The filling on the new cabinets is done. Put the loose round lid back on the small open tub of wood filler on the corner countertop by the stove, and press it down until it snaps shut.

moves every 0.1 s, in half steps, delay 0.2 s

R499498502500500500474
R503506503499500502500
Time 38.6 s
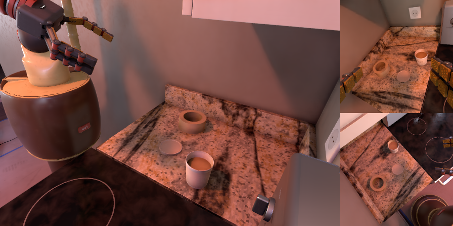C531 R455532372586550506492525404132e369430444

R512522507497500505500
R530544510494500508500
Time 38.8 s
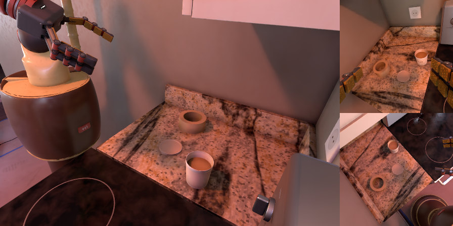C531 R455532372586551506492525404132e369430444

R546568516489500512500
R553582518488498516500
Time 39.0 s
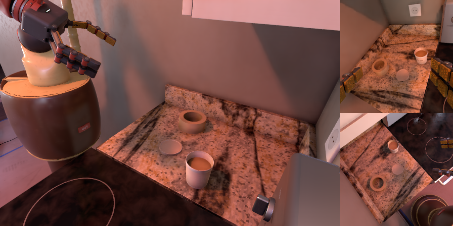C531 R457536373585553505491524403130e370431444

R554588520489500518500
R556586519486500517500
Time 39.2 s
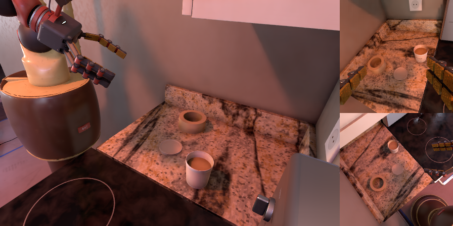C531 R463545375582557503491519402116e372432440

R554586520486500517500
R553586518488500516500
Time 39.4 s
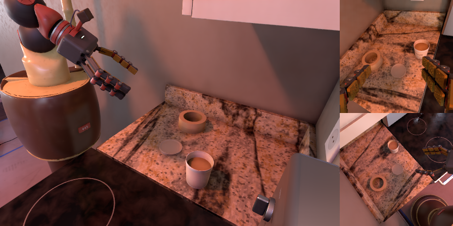C531 R470555376578563501490514402106e376433436

R555586517488500516500
R555586517486500517500
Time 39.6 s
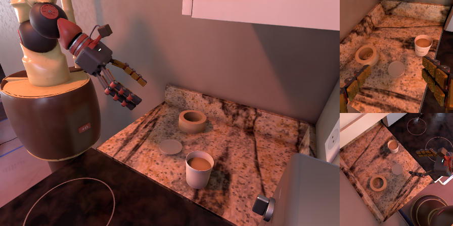C531 R476564378574567499490509401106e382436432

R555586517486500517500
R553584518486500517500
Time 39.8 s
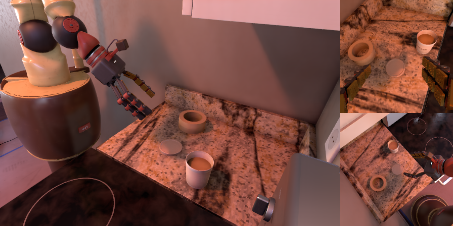C531 R482574380569572496490504401106e389439428

R551580517487500514500
R540564515491500511500
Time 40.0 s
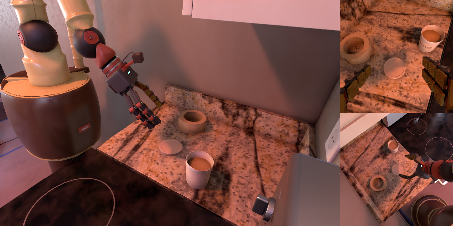C531 R489584382565576493490499400106e396444426

R526542509492500509500
R512520505
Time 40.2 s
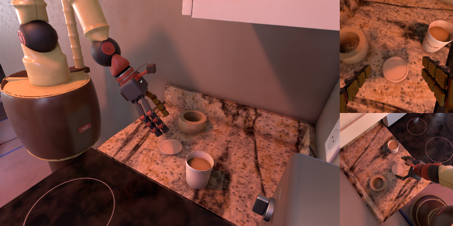C531 R494593384560579490491494401106e404450425

R502504501
hold
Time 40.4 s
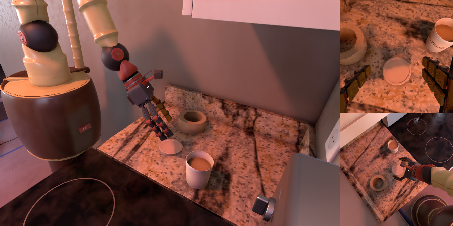C531 R497597385558581488491491401106e407453425

R498498499500500500500
hold
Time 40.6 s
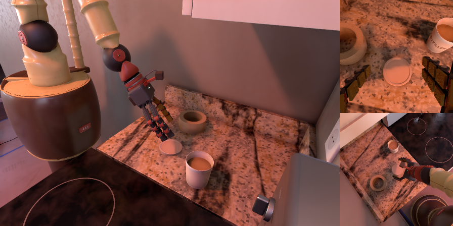C531 R497597385558580487491491401106e408454425

hold
hold
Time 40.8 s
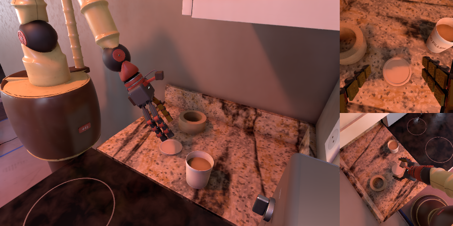C531 R497597385558581488491491401106e408454425

R496496499
R494492500
hold
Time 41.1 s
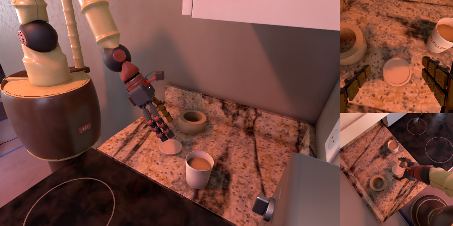C531 R497598385558581488491491401106e408455425

hold
R498498499
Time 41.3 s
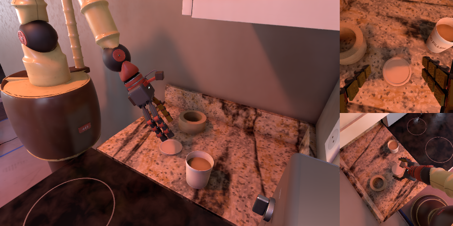C531 R497597385558581488491491401106e408454425

hold
R498500499
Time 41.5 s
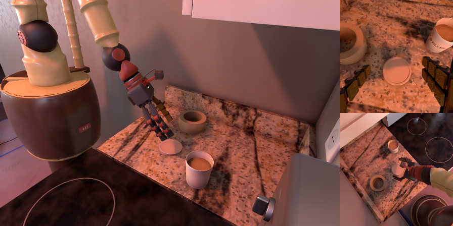C531 R497597385558581488491491401106e408454425

R501512498
R505528496
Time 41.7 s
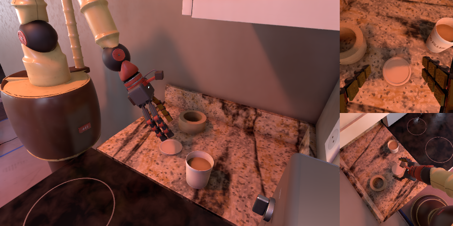C531 R497597384558581488491491401106e408454425

R510546493
R512552492
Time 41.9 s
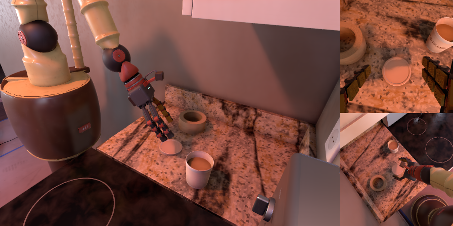C531 R497598384558581488491491401106e409455425

R507548494
R501536498499500498490
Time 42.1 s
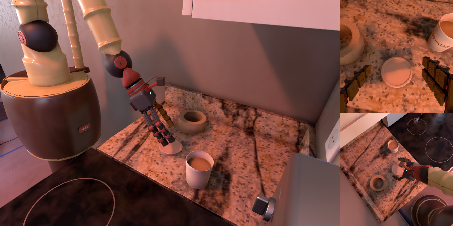C531 R499604384558581488491491401106e411459423

R498524499
R496514499
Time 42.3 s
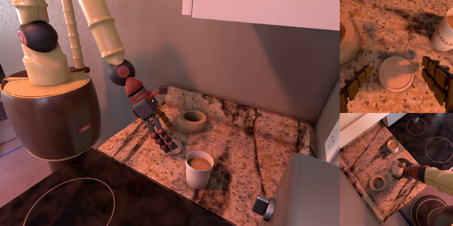C531 R500610383558581488491491401106e414464422

R496506499
hold
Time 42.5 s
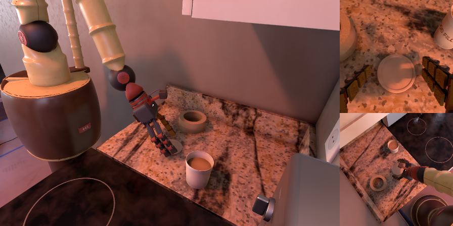C531 R500613383558580488491491401106e414467421

R498498501
R498498501500500500470
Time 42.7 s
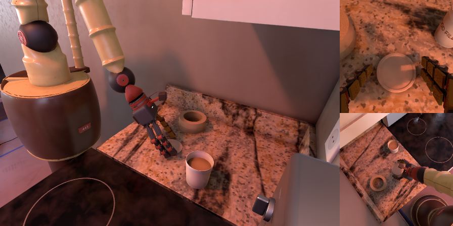C531 R500614383558580488491491401100e414468421

hold
hold
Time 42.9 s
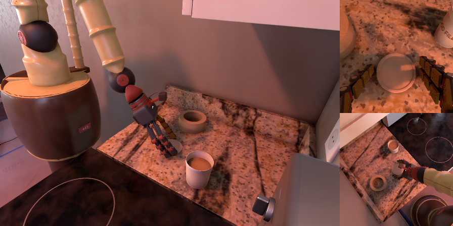C531 R500614383558580488491491401096e415468421

hold
hold
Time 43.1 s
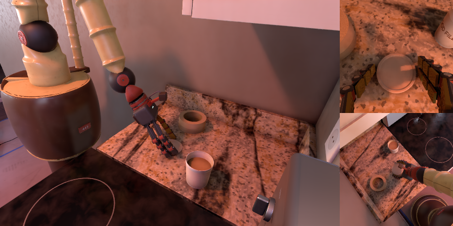C531 R500614383558580488491491401087e415468421

hold
hold
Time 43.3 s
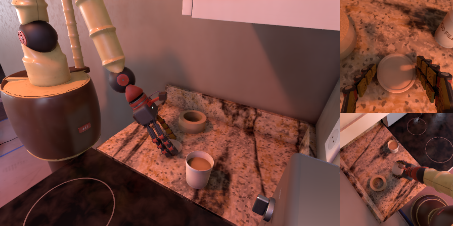C531 R500614383558580488491491401085e415468421

hold
R498482499
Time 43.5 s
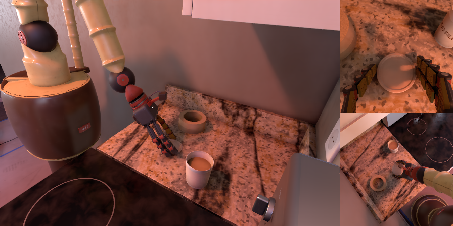C531 R500614383558580488491491401085e415468421

R498462499
R497434497500502500500
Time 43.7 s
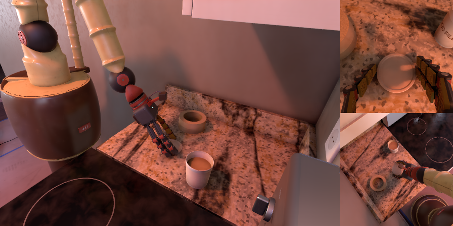C531 R500614383558580488491491401085e415468421

R498414492501504502500
R503410468500510500500
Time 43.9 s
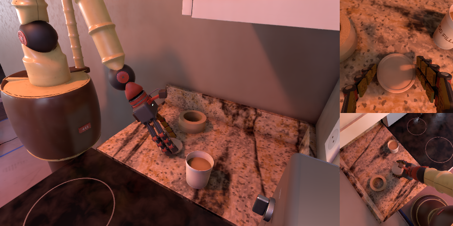C531 R500610382558580487491491401085e413466422

R508422441500518500500
R511440422500526500500
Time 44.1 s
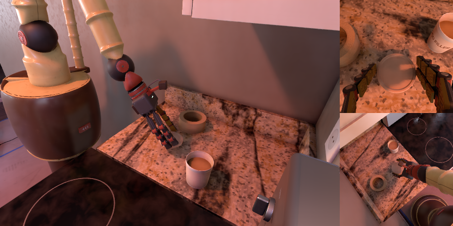C531 R500604382558580487490491401085e411459423

R513452415500528500500
R510464433500522500500
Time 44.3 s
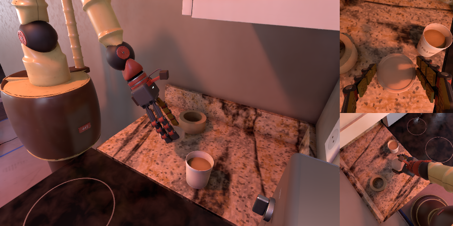C531 R501593376557580483483491402085e410453423

R504474457498514501500
R499486482498508501500
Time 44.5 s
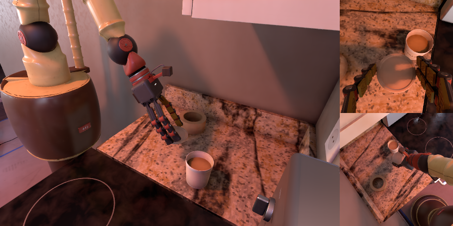C531 R503588367555581477473492404085e411450421

R499490496
hold
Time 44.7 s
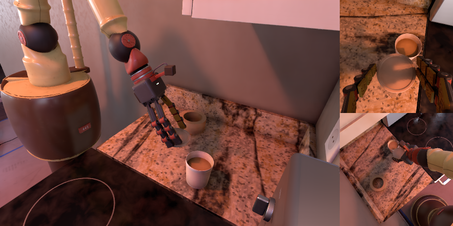C531 R503586362553581474468491406085e412449419

hold
hold
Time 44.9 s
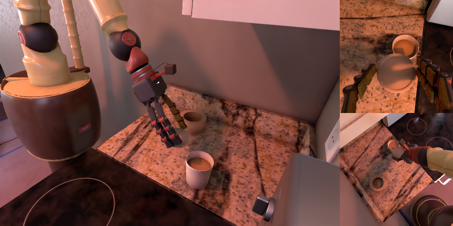C531 R503585361553581473466491406085e412448419

hold
hold
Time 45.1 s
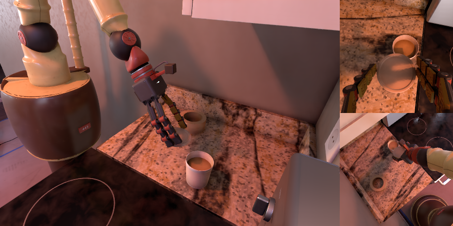C531 R504585361553581473466491406085e412448419

R496498501
hold
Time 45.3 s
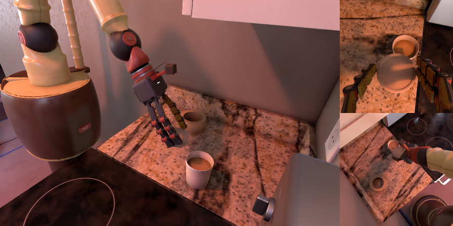C531 R504585361553581473466491406085e412449419

R498498501
hold
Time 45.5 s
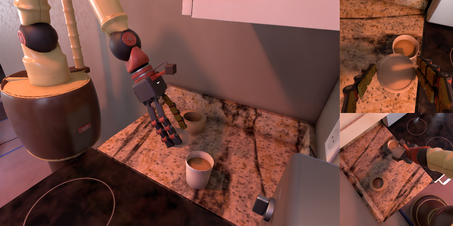C531 R504585361553581473466491406085e412449419

hold
R511500488
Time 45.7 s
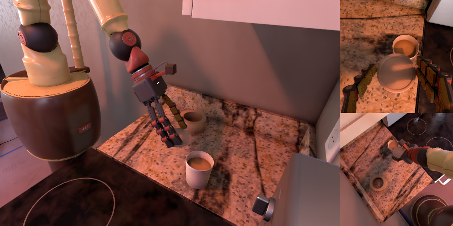C531 R504585361553581473466491406085e412449419

R526504474
R544512458
